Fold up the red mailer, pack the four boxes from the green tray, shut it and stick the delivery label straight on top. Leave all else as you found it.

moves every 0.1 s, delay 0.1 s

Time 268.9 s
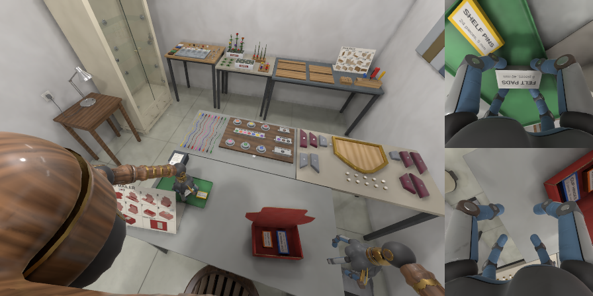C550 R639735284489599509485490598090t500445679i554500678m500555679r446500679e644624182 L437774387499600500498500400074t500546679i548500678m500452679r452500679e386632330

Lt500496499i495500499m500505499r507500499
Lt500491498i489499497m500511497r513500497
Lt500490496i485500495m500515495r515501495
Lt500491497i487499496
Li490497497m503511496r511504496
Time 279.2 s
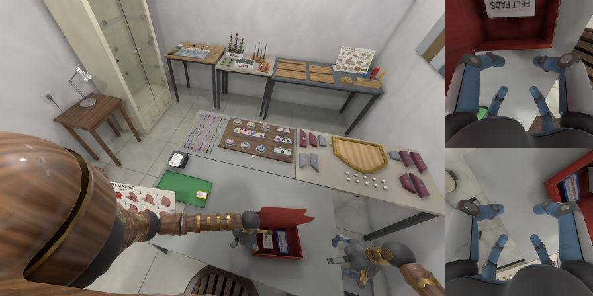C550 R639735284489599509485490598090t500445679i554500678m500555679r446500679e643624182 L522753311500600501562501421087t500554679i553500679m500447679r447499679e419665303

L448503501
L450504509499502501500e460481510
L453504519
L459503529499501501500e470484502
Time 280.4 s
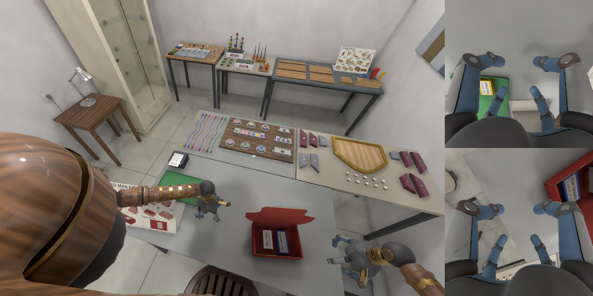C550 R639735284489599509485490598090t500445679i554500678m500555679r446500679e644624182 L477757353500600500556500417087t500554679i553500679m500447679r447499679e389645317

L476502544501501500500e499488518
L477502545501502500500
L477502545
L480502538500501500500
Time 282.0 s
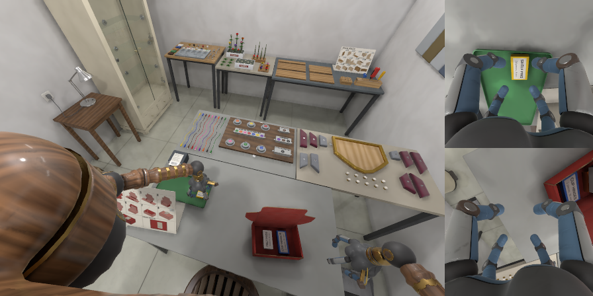C550 R639735284489599509485490598090t500445679i554500678m500555679r446500679e644624182 L463766382499600499552500415077t500549678i548500677m500452678r452500678e394641327

L500519499t500501501i502500501m500498501r498500501
L499517499
L499510499
L500504499
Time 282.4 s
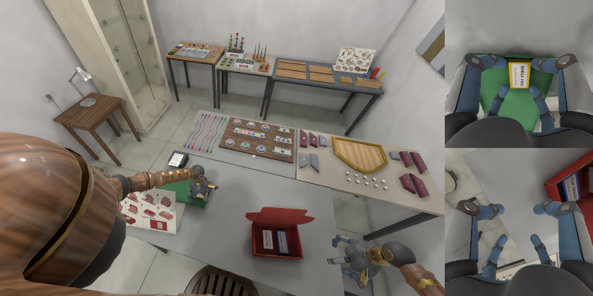C550 R639735284489599509485490598090t500445679i554500678m500555679r446500679e644624182 L463773382499600500551500414078t500549679i550500678m500451678r450500679e398644327

Lt500502500
hold
Lt500499500i499500500m500501500r501500500
Lt500496500i496500500m500504500r504500500
hold
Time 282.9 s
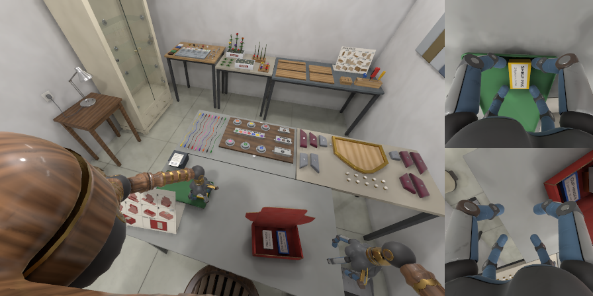C550 R639735284489599509485490598090t500445679i554500678m500555679r446500679e644624182 L463774382499600500551501414078t500549679i549500678m500451678r451500679e398644327

Lt500496500i496500500m500504500r504500500
Lt500496500i496500500m500504500r504500500
Lt500496500i496500500m500504500r504500500
Lt500499500i500500501m500504500r505500500
Lt500499499i498500499m500502499r502500499
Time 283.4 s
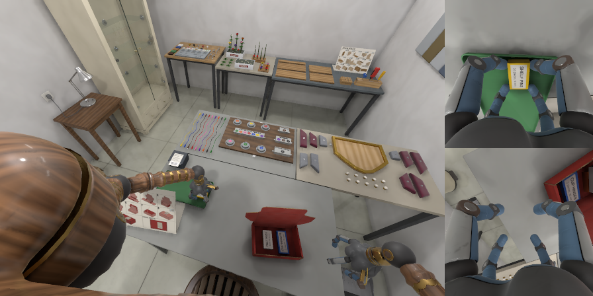C550 R639735284489599509485490598090t500445679i554500678m500555679r446500679e644624182 L463774382499600500552501414067t500543679i545500679m500456679r456500679e398644327

Lt500495498i492500497m500507497r507500497
Lt500491497i486500495m499512496r512499496
Lt500490497i486501496m499513496r513499496
hold
Li489503496r512498496
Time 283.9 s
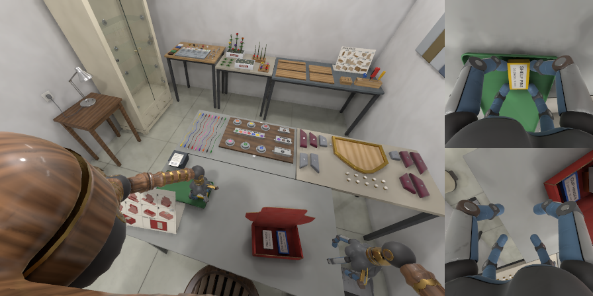C550 R639735284489599509485490598090t500445679i554500678m500555679r446500679e644624182 L463774382499600500552501414062t500541678i541499678m501459678r459501678e398644327

Lm498511496
hold
L499498499i489504496m497511496
L499495499
L499490500
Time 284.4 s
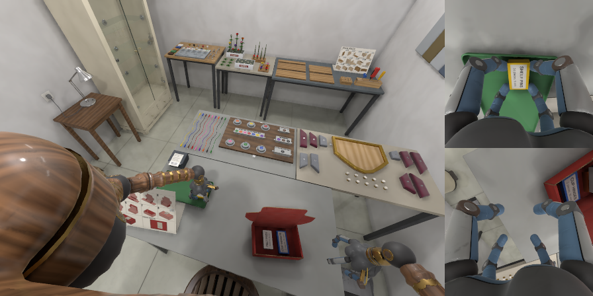C550 R639735284489599509485490598090t500445679i554500678m500555679r446500679e644624182 L463773382499600500551501414062t500541678i541499678m501459678r459501678e397644326

L499483500
L499476499i489505496r511496496e489490504
L499471499e486487505
L500468498e486487504
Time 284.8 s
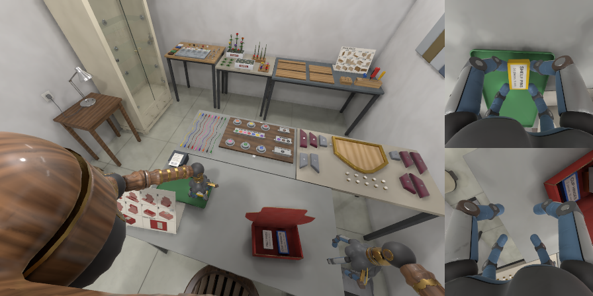C550 R639735284489599509485490598090t500445679i554500678m500555679r446500679e644624182 L463763382499600501551501414062t500541678i541499678m501459678r459501678e392640327

L509474485499504499500
L519483469499509500500
L526489458500511500500i489506496m496511496
L527489455500512500500e501500501
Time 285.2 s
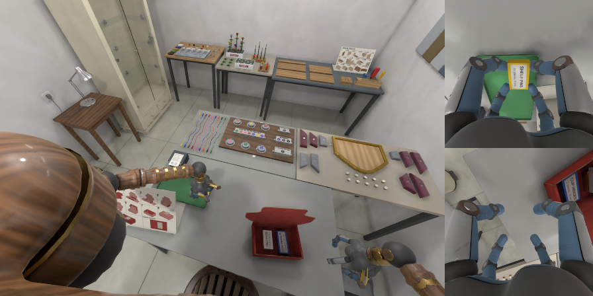C550 R639735284489599509485490598090t500445679i554500678m500555679r446500679e644624182 L469755373500600500544501410062t500541678i541499678m501459678r459501678e389637327

L527488454499512500500e504500504
L528488456499512500500e507502504
L528488456499512500500e509504504
L528488455499512500500i489506496m495511496r511496496e511504505
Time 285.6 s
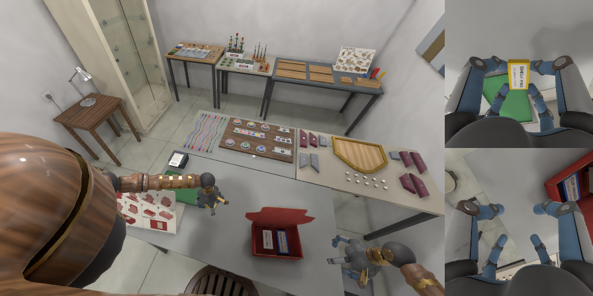C550 R639735284489599509485490598090t500445679i554500678m500555679r446500679e644624182 L483749351500600500524501403062t500541678i541499678m501459678r459501678e390638327

L527488455500512500500e514505506
L527488455500512500500
L527488455499512500500
L528488456499512500500i489507496m494511496r511495496
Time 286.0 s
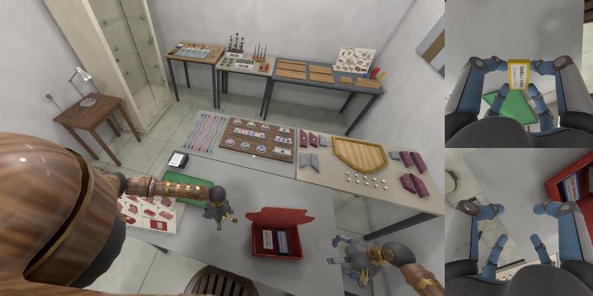C550 R639735284489599509485490598090t500445679i554500678m500555679r446500679e644624182 L496744332499600501506501400062t500541678i541499678m501459678r459501678e397641330

L530489457499512500500
L532490459500513500500
L537492466500514500500
L543496473499515499500e546514506
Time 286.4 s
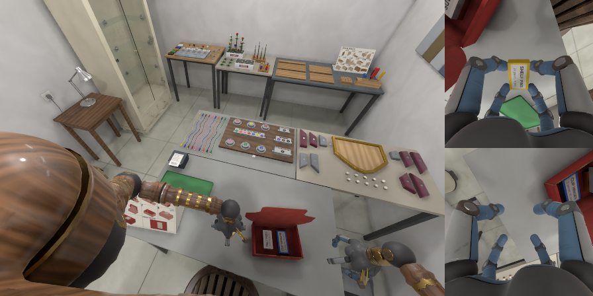C550 R639735284489599509485490598090t500445679i554500678m500555679r446500679e644624182 L511740315499600501485501401062t500542678i541500678m501459678r459501678e411647331

L548500482499515499500e550513505
L550503491500514500500i489508496e553513502
L552505496500514499500e553510500
L552506499500514499500
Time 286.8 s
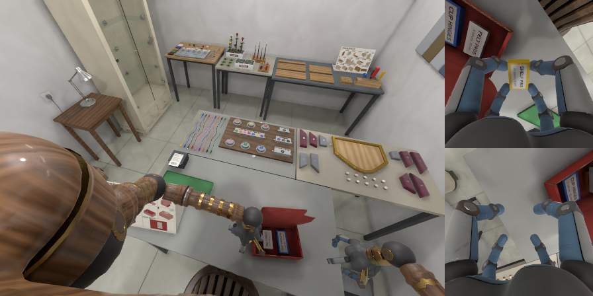C550 R639735284489599509485490598090t500445679i554500678m500555679r446500679e643624182 L533741309499600500463499407062t500542678i541500678m501460678r459501678e434653333

L549506501500513499500e547509493
L546506501501512498500
L544506501501512498500t500491497m493510497r511494496
L545505502500512498500
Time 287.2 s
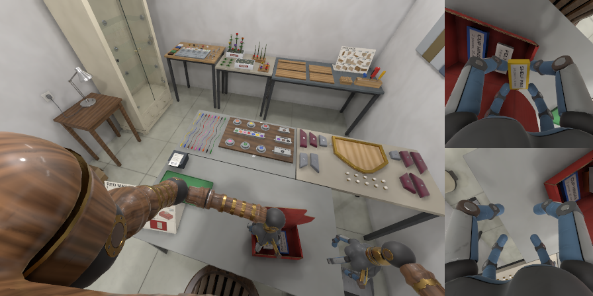C550 R638735284489599509485490598090t500445679i554500678m500555679r446500679e643624182 L554744309498600500446499416062t500542678i541500678m501460678r459501678e455655330

L545505502500512498500e543502487
L545505502501512498500e540506477
L542505501501511498500e541501482
L537504501501510498500e539492493
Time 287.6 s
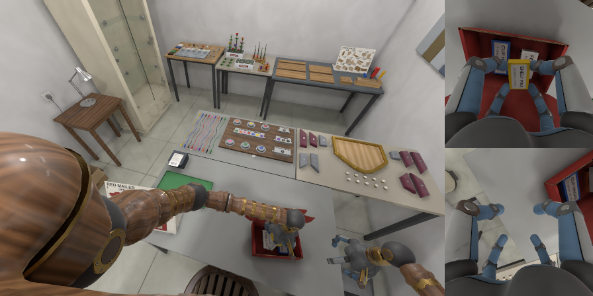C550 R638735284489599509485490598090t500445679i554500678m500555679r446500679e643624182 L574747309498600499431498427062t500542678i541500678m501459678r459501678e474655324

L532503502501509498500e535488500
L522501503501506498500
L512499503500503498500
L504499502m492511496
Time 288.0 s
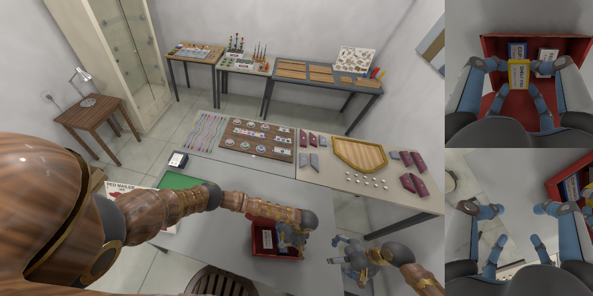C550 R638735284489599509485490598090t500445679i554500678m500555679r446500679e642624182 L585748310499600500425499434062t500542678i541500678m501459678r459501678e484651323

L500499501
hold
hold
hold
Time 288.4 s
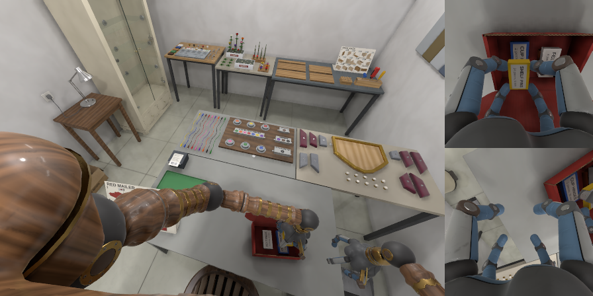C550 R638735284489599509485490598090t500445679i554500678m500555679r446500679e643624182 L585748310500600500425500434062t500542678i541500678m501459678r459501678e485651324

hold
hold
L498499501
hold
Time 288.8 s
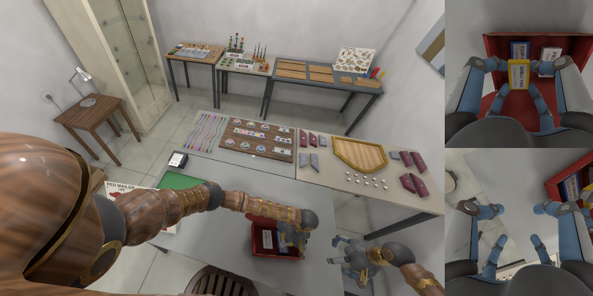C550 R638735284489599509485490598090t500445679i554500678m500555679r446500679e643624182 L585748310500600500425500434062t500542678i541500678m501459678r459501678e485651324

hold
hold
L498516499
L498533499
L499536499
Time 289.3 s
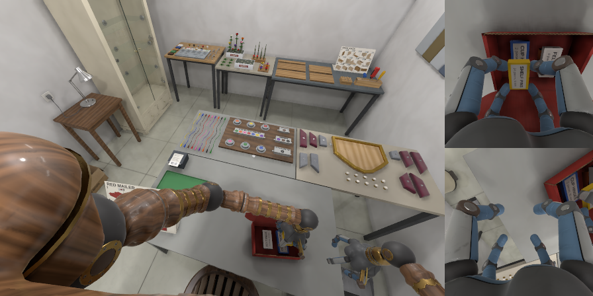C550 R638735284489599509485490598090t500445679i554500678m500555679r446500679e643624182 L585754310500600500425500434062t500542678i541500678m501459678r459501678e487652321

L499530499e514499490
L498522499
L498513500
L498506499m491511496r511493496
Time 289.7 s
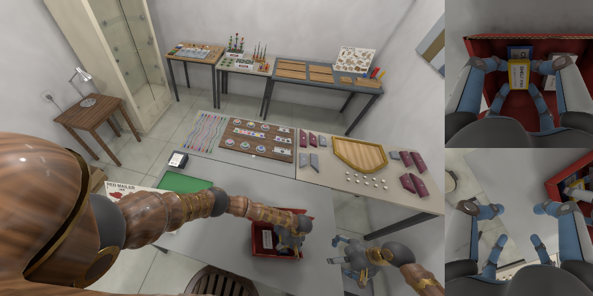C550 R638735284489599509485490598090t500445679i554500678m500555679r446500679e642624182 L585766311500600500425500434062t500542678i541500678m501459678r459501678e490652318

hold
hold
hold
hold
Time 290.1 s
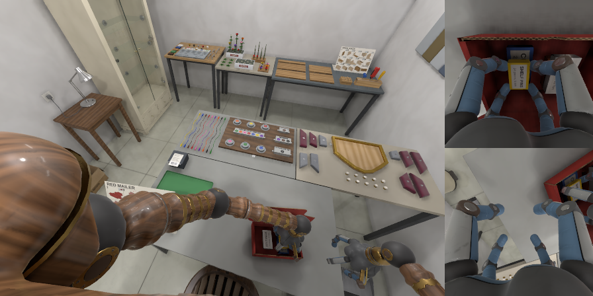C550 R638735284489599509485490598090t500445679i554500678m500555679r446500679e643624182 L585767310500600500425500434062t500542678i541500678m501459678r459501678e490653317

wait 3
Rt500505500i495500500m500495500r505500500 L498499499t500495498i495504498m496505498r506496498
Rt500511500i490500500m500489500r511500500 Lt500500501i499500500m500501500r501500500
Rt500512500i489500500m500488500r512500500 L499499499t500501500i501500500m500499500r499500500
Rt500512500i489500500m500488500r512500500 Lt500502500i501501500m499498500r498500500
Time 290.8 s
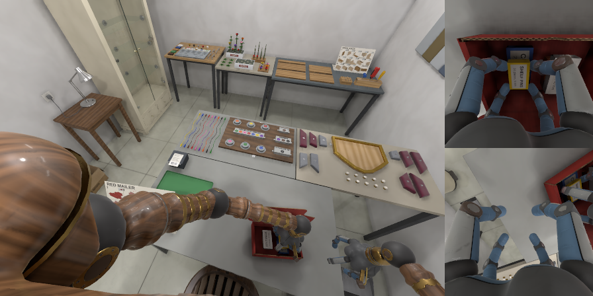C550 R638735284489599509485490598075t500453679i548500679m500548679r452500679e643624182 L585767310500600500425500434064t500543679i542499678m501459678r458502678e490653317

Rt500503499i496500499m500496499r504500499 Lt500502499i502501500m499498500r498499500
Rt500511496i484500495m500484494r516500494 Lt500503500i503501500m499497500r497499500
Rt500502500i497500500m500497500r503500500 Lt500505500i506501500m499494500r494498500
Rt500504499i494500498m500493498r507500498 Lt500505500m499494500
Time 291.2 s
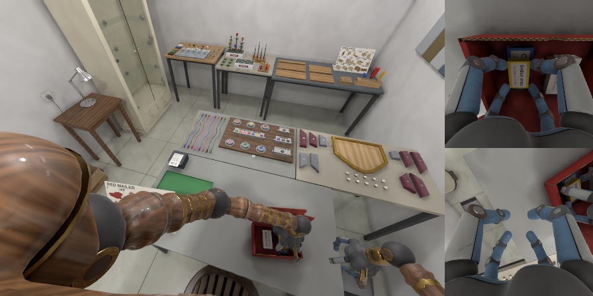C550 R638735284489599509485490598049t500465677i534500676m500533676r467500676e643624182 L585767310500600500425500434072t500547678i546499678m501455678r454501678e490653317

Rt500510496i486500494m500485494r515500494 Lt500503500
Rt500499501i500500501m500500501r500500501
Rt500502500i496500500m500496500r504500500 L498496499i501500501m500499501
Rt500492504i510500505m500512505r488500505 L498492499
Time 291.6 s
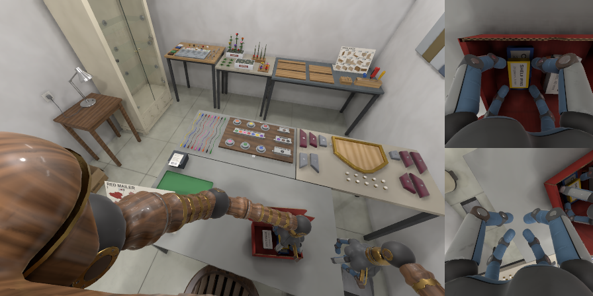C550 R638735284489599509485490598043t500467677i530500676m500529676r471500676e643624182 L585767310500600500425500434079t500550678i550500678m500450678r451500678e490653317

L499483500
L499472500
L498467499e495496512
L498469499
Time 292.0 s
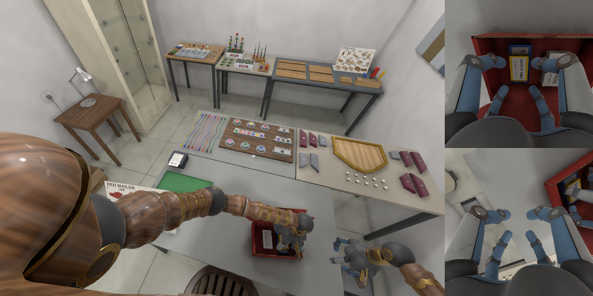C550 R638735284489599509485490598055t500462679i537500679m500537678r463500678e643624182 L585756310500600500425500434080t500550678i550500679m500450679r451500678e486652321

R499497502500499500500 L494467499501503499500
R501493505501497501500 L485462497501508498500
R502490508502495501500 L477458496500511496500e467501517
R502488510502494501500 L474455496500513495500e465499519
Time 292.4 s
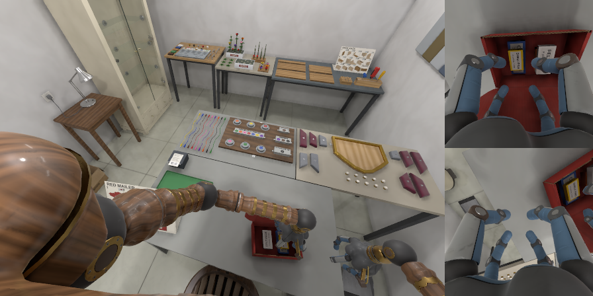C550 R639733286487599510481488598056t500462679i537500679m500538679r463500678e644623184 L580740309505600501418504442080t500550678i550500679m500450679r451500678e474653327

R503488510502494501500 L474454496500514495500e468497518
R503488510502495501500 L474454495500514496500e471494517
R503488510502495501500 L474453495500513496500e474492518
R504488510502494500500 L475453495500513496500e475489519
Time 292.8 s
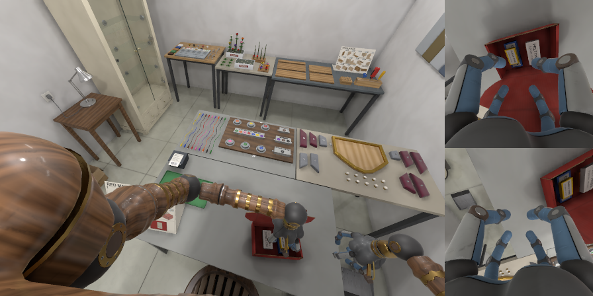C550 R641728291485598511473485595056t500462679i537500679m500538679r463500678e648620187 L570719307514599500409512460080t500550678i550500679m500450679r451500678e459651334

R504488510502494500500 L476454497500514496500e477487520
R503488510502494501500 L476454501500515496500e477484522
R502489510502495501500 L479456511500515495500e477481523
R503488510502495501500 L484459524500514495500e478477525
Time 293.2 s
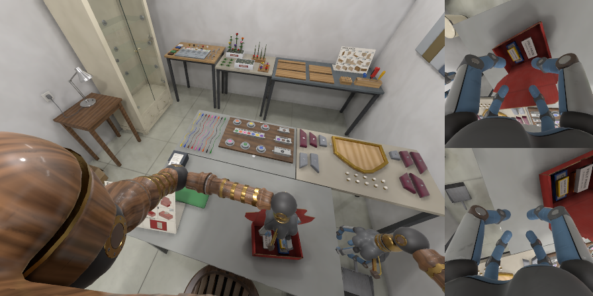C550 R643723296483598512465482592056t500462679i537500679m500538679r463500678e651617190 L560699309521598497404520481080t500550678i550500679m500450679r451500678e447645344

R503488510502494501500 L491467535499512496500e482475524
R504488510503494501500 L499476544499511497500
R504489510503495501500 L503483549500509497500
R503489510502495501500 L505486549500508497500
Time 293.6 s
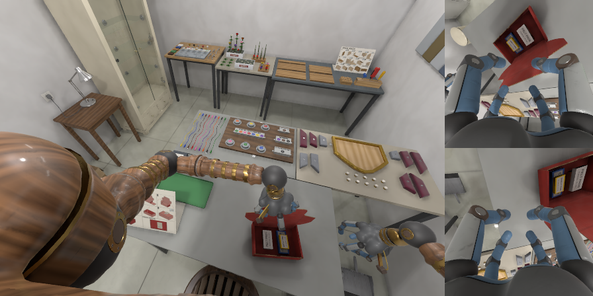C550 R645718301480597514458478588056t500462679i537500679m500538679r463500678e653615192 L560688327526596493403526497080t500550678i550500679m500450679r451500678e440635352

R503488510502494500500 L505486549500508497500
R502488510502494500500 L505486550500508496500e496479515
R502488510502495501500 L505487550501507496500e498480515
R503488510502495501500 L504487550501507496500e501481513
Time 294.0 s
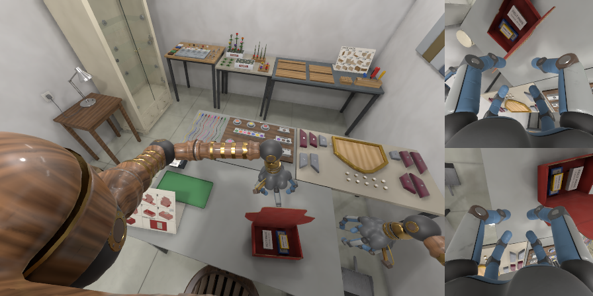C550 R647714305478596515450475583056t500462679i537500679m500538679r463500678e655612196 L563682349529595489405530509080t500550678i550500679m500450679r451500678e438626359

R504488510502494501500 L505486549500508497500
R503488509502494501500 L505486549501507497500
R503488510502495501500 L505487549501507496500
R503488510502495501500 L505487549501507496500e510482511
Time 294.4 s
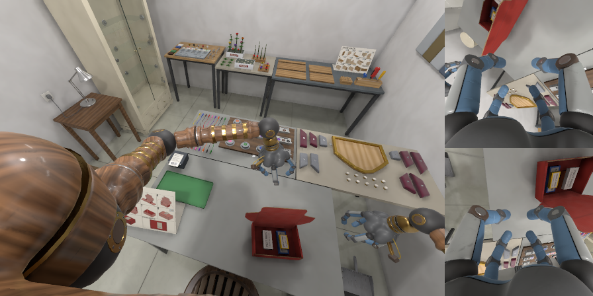C550 R649709310475596516444472578056t500462679i537500679m500538679r463500678e657610199 L566676371532594486408535520080t500550678i550500679m500450679r451500678e440619363

R502488510502494501500 L505487549501507496500e513481511
R502488510503494500500 L504487549501507496500e517482510
R502489509502495500500 L504487549501508497500e520482509
R503490508502496501500 L505486549501508497500e525480509
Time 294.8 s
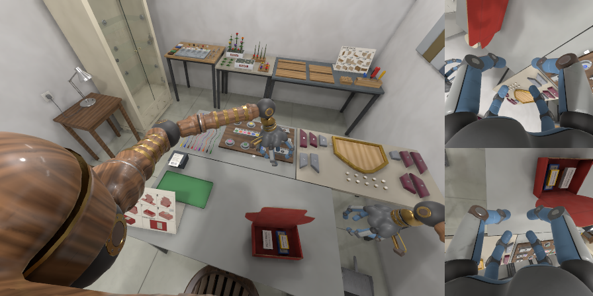C550 R650704315473595516437469572056t500462679i537500679m500538679r463500678e659608202 L569671393535592482414539531080t500550678i550500679m500450679r451500678e446610368

R502491507502496501500 L505488543501506497500e525482507
R501494504 L503490534501504497500
R500495502501498500500 L501493523501503498500
R499496501 L499496513501502499500
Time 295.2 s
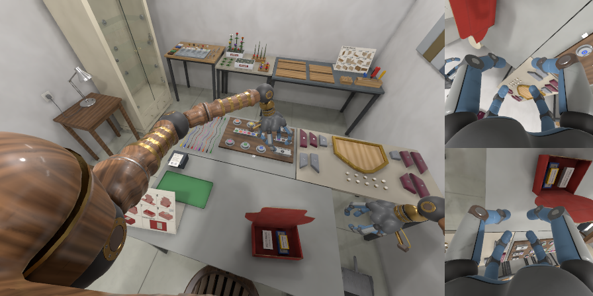C550 R651701317471594517435467568056t500462679i537500679m500538679r463500678e659607204 L571667409537591479418542538080t500550678i550500679m500450679r451500678e454604370

R498498500500500500500 L499497505
hold
L498499499
hold
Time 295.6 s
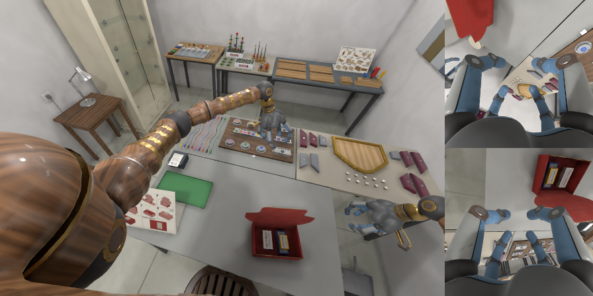C550 R651701317471594517435467568056t500462679i537500679m500538679r463500678e660607204 L571666411537591479418542539080t500550678i550500679m500450679r451500678e455603370

hold
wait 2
R497498500
hold
hold
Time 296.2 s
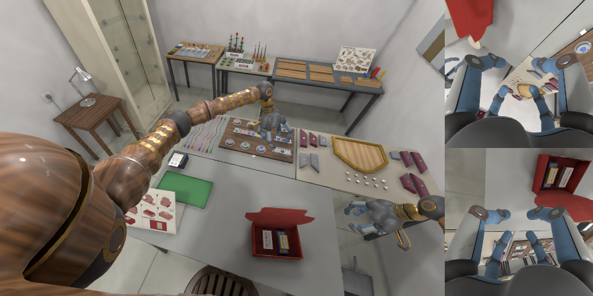C550 R651701318471594517435467568056t500462679i537500679m500538679r463500678e660607205 L571666411537591479418542539080t500550678i550500679m500450679r451500678e455603370

hold
B498499502
B492496506
B483491512
B473485519
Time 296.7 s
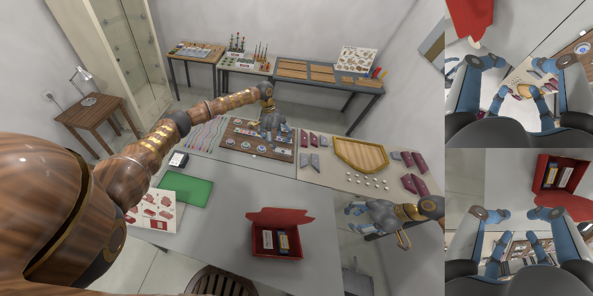C550 R651701317471594517435467568056t500462679i537500679m500538679r463500678e660607202 L571667410537591479418542539080t500550678i550500679m500450679r451500678e454603367

B464480525
B457477530
B452474534
B448470538
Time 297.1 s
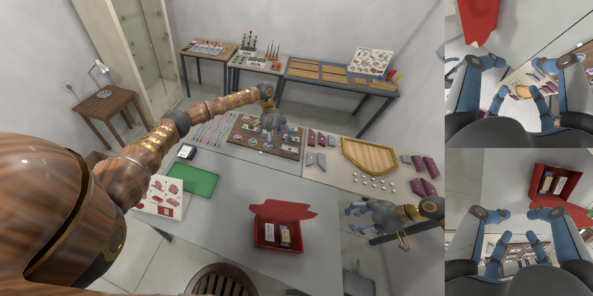C550 R651701316471594517435467568056t500462679i537500679m500538679r463500678e660607202 L571666410537591479418542539080t500550678i550500679m500450679r451500678e453603366

B445468540
B444467542
B444468542
B445468541
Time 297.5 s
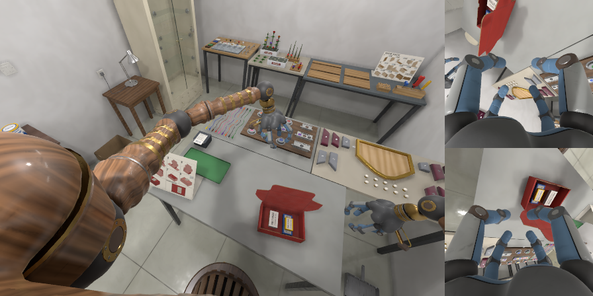C550 R651701317471594517435467568056t500462679i537500679m500538679r463500678e661607204 L571666411537591479418542539080t500550678i550500679m500450679r451500678e454603366

B447470538
B451473535
B457476531
B464480526
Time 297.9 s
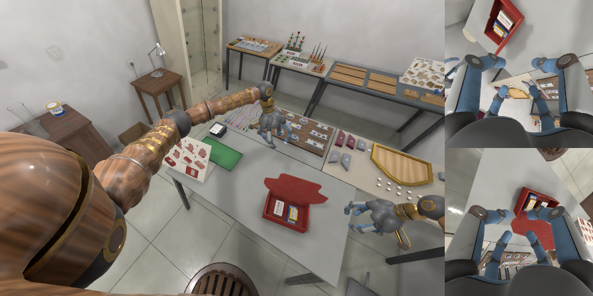C550 R651701318471594517435467568056t500462679i537500679m500538679r463500678e660607205 L571666411537591479418542539080t500550678i550500679m500450679r451500678e454603368

B471484521
B480489515
B489494508
hold
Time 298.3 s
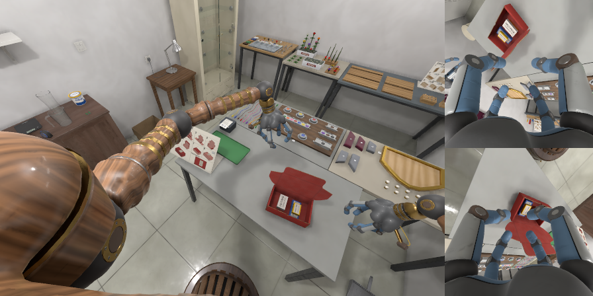C550 R651701319471594517435467568056t500462679i537500679m500538679r463500678e660608207 L571666412537591479418542539080t500550678i550500679m500450679r451500678e455603372

hold
hold
hold
hold
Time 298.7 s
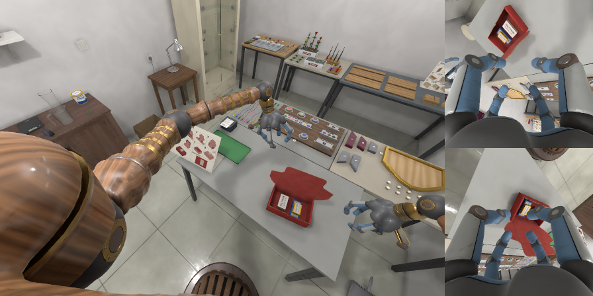C550 R651701318471594517435467568056t500462679i537500679m500538679r463500678e660607205 L571667411537591479418542539080t500550678i550500679m500450679r451500678e455603370

hold
hold
hold
hold
